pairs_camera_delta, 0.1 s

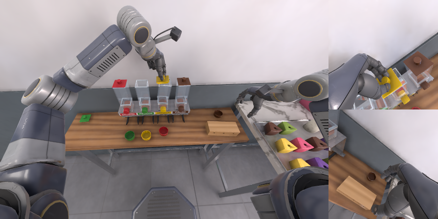R 359 -8 504, -1 66 75, -4 -75 66, 67, tips 15 6 124, 24 88 126, 6 87 125, -10 40 66, -22 39 60. L -10 -150 509, 19 69 70, -10 72 -68, 10, tips 16 -34 124, 24 -60 126, 5 -58 125, -10 -43 56, -22 -41 51. Base. Camera 1420, 0 -65 -76

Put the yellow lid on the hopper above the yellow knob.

R: position x=+0 y=+0 z=+0 rotation rx=+0.0 ry=+0.1 rz=-0.1 grip=+1 thumb thumb_x=+0 thumb_y=+0 thumb_z=+0 index index_x=+0 index_y=+1 index_z=+0 middle middle_x=+0 middle_y=+0 middle_z=+0 ring ring_x=+0 ring_y=+0 ring_z=+0 little little_x=+0 little_y=+0 little_z=-1 | L: position x=-3 y=+1 z=+5 rotation rx=-0.1 ry=-0.4 rz=+0.3 grip=-10 thumb thumb_x=+2 thumb_y=-20 thumb_z=-7 index index_x=-2 index_y=+12 index_z=-4 middle middle_x=+0 middle_y=+10 middle_z=-5 ring ring_x=+0 ring_y=+1 ring_z=+0 little little_x=+0 little_y=+0 little_z=+0 | base forward=+0 left=+0 turn_left=+0.0
